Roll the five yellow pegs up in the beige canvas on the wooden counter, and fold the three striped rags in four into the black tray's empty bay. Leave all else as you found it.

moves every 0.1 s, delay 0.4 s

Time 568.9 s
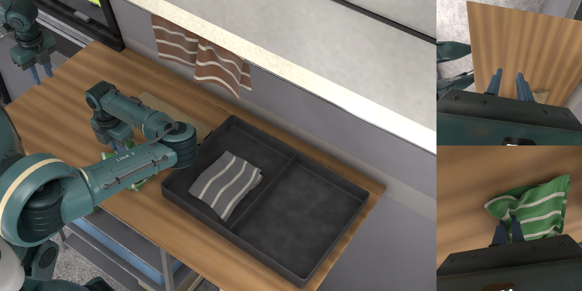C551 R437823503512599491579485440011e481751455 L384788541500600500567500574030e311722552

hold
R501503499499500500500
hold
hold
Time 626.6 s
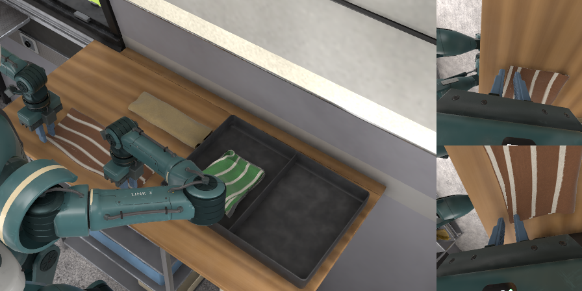C551 R445820472497600496560505580020e496752420 L383821517497600496560505580020e321747553

R499488499500502500500 L498487499499502500500
R498476499500504500503 L497476498499504500503
R497476500500506500500 L498477499500506500500
R497483502500509500500 L499484501500508500500
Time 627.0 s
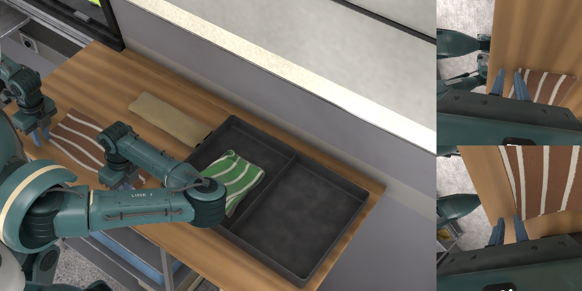C551 R443820469497600496560505580020e496752419 L381821514497600496560505580020e320747553

R496487504500511499500e499491508 L501487503500510499500
R493488506500512499500 L501488505500512499500
R491489509500512500500 L501489506499513500500
R489490510500513500503 L503489508499513500500
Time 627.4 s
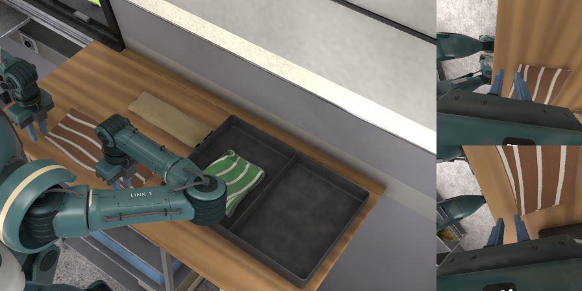C551 R442812469497600496564505576023e496749418 L380814514497600496565505576023e318743553

R487491512500514499500 L504490510500514500500
R486491514500514499500 L503491511500514499503
R484492515500514499500 L504492512500514499500
R483494515500515499503 L505494512500515500500e500493500
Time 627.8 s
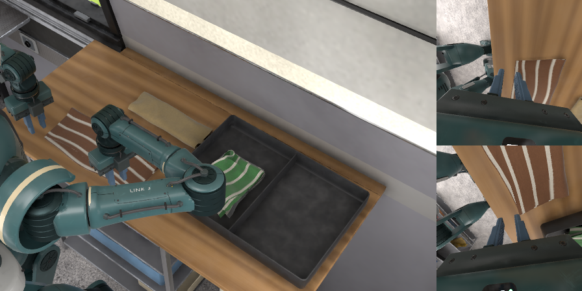C551 R439807472497600497577504564023e496746423 L380808516497600496577505564023e316741553

R483495516501515500500 L505496512499515500500
R483497516501515500500 L505496512499515499500
R484498515500515499500 L505497512500515499500
R485499515500516499503e488496522 L505499511500516499500
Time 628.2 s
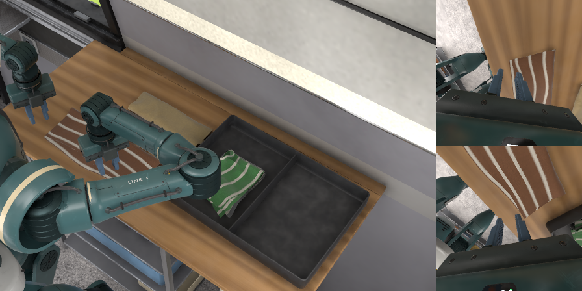C551 R433803478498600497589503546026e493745433 L382804520497600496589504546026e315739553

R485500515501516499500 L506500510500516499500
R485501514501515499500 L506501510500515498503
R485501513500515499500 L505501511499515498500
R484500514500515499503 L505500511499515499500
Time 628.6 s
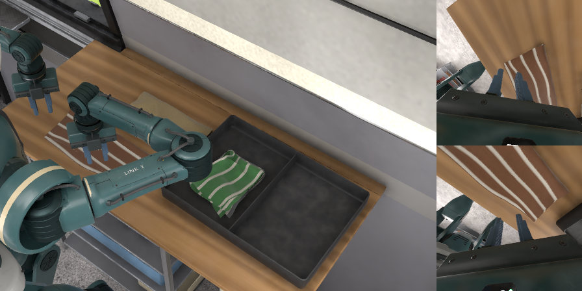C551 R426801484499600498597501524029e488745443 L384802526497600496597504524026e315737553

R484500514501515498500 L505500510500515499500
R485500514501515498500 L506501510500515499500
R485501514501515499500 L506501510499515498500
R485501513500514499500 L506501510499514498500
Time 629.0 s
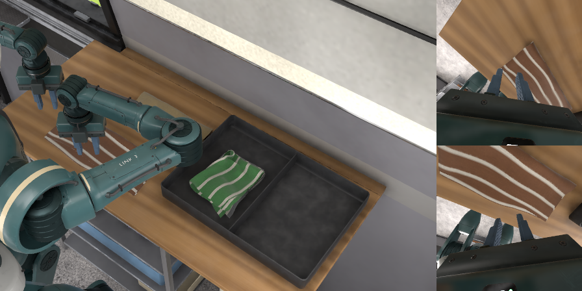C551 R419802491501600499600499501032e483744452 L386803530498600495600502501029e316738553

R486502513500513499500 L505501510500513499500
R486502513501513499504 L505501509500513499500
R487502512501513499500 L506502509500513499500
R487502512500513499500 L506502509500513499500e503499501
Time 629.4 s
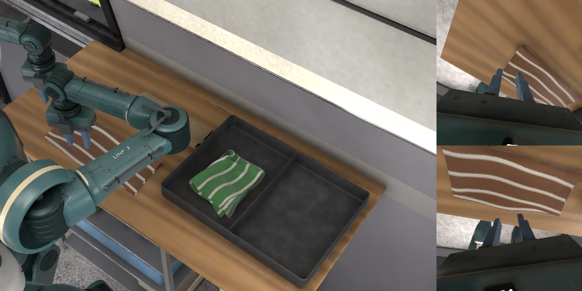C551 R412802497503600499597497478035e476744460 L389803535499600495597500478029e317739553

R487502512500512499500 L505502509499512499500e504498500
R487503511501511499500e485500511 L505503508499511499500
R488502510501510500500 L505503507500510499500
R490501509501509500500 L505501507500509499500
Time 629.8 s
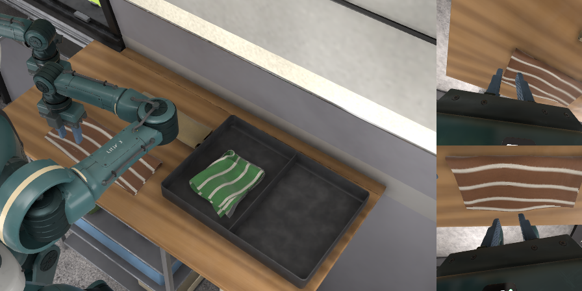C551 R406802502505600499591495458039e469745467 L391804539499600494591498459029e318740553

R494502505
hold
R501500500500500500500
L500500500
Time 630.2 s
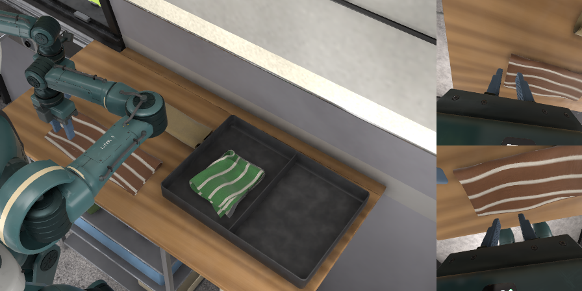C551 R401803508506600499582495443039e463745471 L394805543500600493583496444029e320739553

R500500500
hold
R497501503 L501502500
R492503508 L503505499
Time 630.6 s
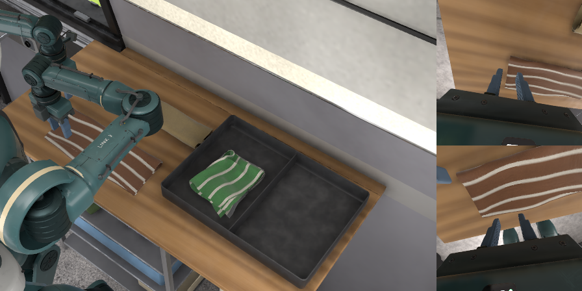C551 R399804509506600499580495440039e461745472 L394805543500600493580496440029e320740553

R487506512 L504508499
R485508514 L504510500
R486511514 L504512500
R487513513 L504514499
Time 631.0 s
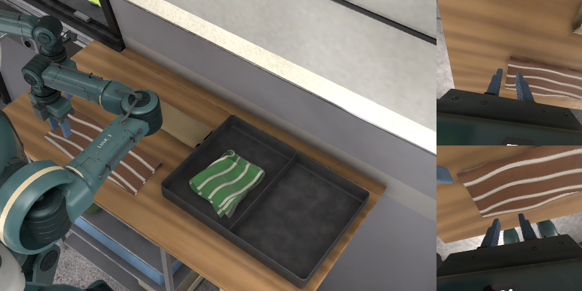C551 R398804510506600499580495440039e461745473 L395806543500600493580496440029e321740553

R488514512 L504515499
R490514510 L503515500
R492516508 L501516500
R494518507 L501516500
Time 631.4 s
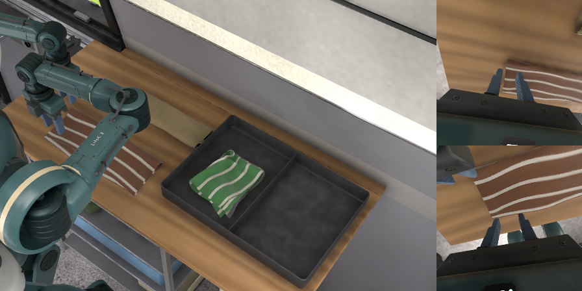C551 R392808516506600498580494440039e453748477 L396810543500600493580496440029e323742554

R495519505 L501516500
R496518503 L501515500
R498513502e495503501 L500511500
R499506501 L500505500
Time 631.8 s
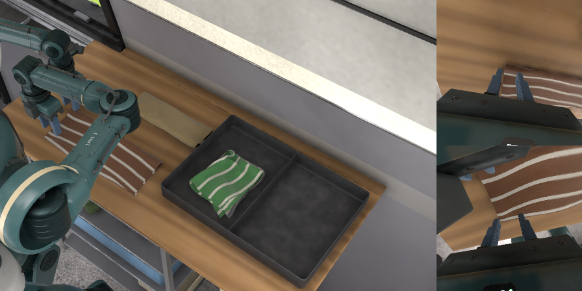C551 R388815520506600498580494440039e447751479 L397817543500600493580496440029e325745554

hold
hold
hold
L500500501
